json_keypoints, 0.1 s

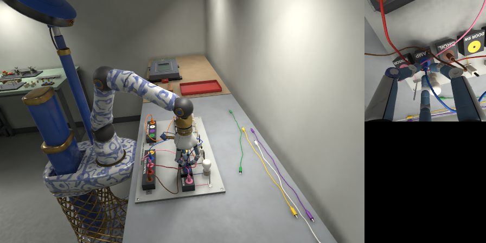R 452 -254 94, -1 0 -100, 76 65 -1, 22, tips 0 -18 147, 16 10 147, -17 10 146. Base. Camera 412 -934 702, 4 85 -52, 99 -9 -7
{"arm": {"points": [452.5, -253.5, 214.0, 435.9, -267.2, 94.1, 467.7, -240.2, 93.9], "thumb": [0.0, -18.4, 146.6], "index": [16.4, 9.6, 146.6], "middle": [-16.6, 9.6, 146.2]}, "base": [0.0, 0.0, 0.000]}

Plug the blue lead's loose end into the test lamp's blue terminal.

{"arm": {"points": [452.5, -253.8, 212.7, 439.2, -264.8, 92.8, 464.6, -243.2, 92.6], "thumb": [0.0, -13.3, 146.6], "index": [13.2, 7.1, 146.6], "middle": [-13.0, 7.6, 146.2]}, "base": [0.2, -0.2, 0.000]}
